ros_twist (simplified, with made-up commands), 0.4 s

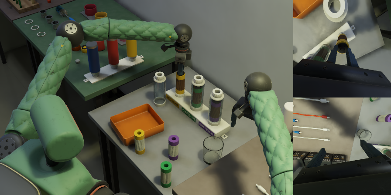R 591 -454 233, 0 0 -100, 0 100 0, 110. L 919 33 96, 0 0 -100, 92 39 0, 28. Camera -467 -785 1292, 61 45 -65, 58 -81 -2

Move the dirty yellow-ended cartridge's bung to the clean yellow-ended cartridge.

right_twist: {linear: {x: 0.001, y: 0.001, z: 0.000}, angular: {x: 0.00, y: 0.00, z: 0.00}}
right_gripper: {position: 0.110}
left_twist: {linear: {x: 0.000, y: 0.002, z: 0.000}, angular: {x: 0.00, y: 0.00, z: 0.00}}
left_gripper: {position: 0.007}
